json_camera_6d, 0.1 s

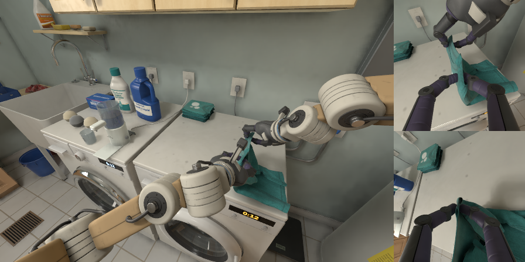R 185 23 553, -21 15 97, 80 59 8, 0, tips 0 -10 145, 0 6 144. L 131 86 467, 52 -6 86, 77 47 -43, 0, tips 0 10 144, 0 -6 144. Base. Head -3 36. Camera 491, 0 -81 -58
{"right": {"position": [0.185, 0.023, 0.553], "rotation": [0.561, -0.791, 0.243, 0.802, 0.593, 0.079], "gripper": 0.000, "thumb": [0.000, -0.010, 0.145], "index": [0.000, 0.006, 0.144]}, "left": {"position": [0.131, 0.086, 0.467], "rotation": [0.374, -0.884, -0.282, 0.771, 0.465, -0.435], "gripper": 0.000, "thumb": [0.000, 0.010, 0.144], "index": [0.000, -0.006, 0.144]}, "base": [0.000, 0.000, 0.000], "head": [-0.050, 0.621]}

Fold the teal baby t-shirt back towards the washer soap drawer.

{"right": {"position": [0.160, 0.017, 0.562], "rotation": [0.508, -0.833, 0.220, 0.845, 0.531, 0.057], "gripper": 0.000, "thumb": [0.000, 0.006, 0.137], "index": [0.000, -0.016, 0.132]}, "left": {"position": [0.106, 0.082, 0.477], "rotation": [0.258, -0.939, -0.227, 0.819, 0.337, -0.464], "gripper": 0.000, "thumb": [0.000, -0.004, 0.137], "index": [0.000, 0.014, 0.132]}, "base": [0.000, 0.000, 0.000], "head": [-0.050, 0.621]}
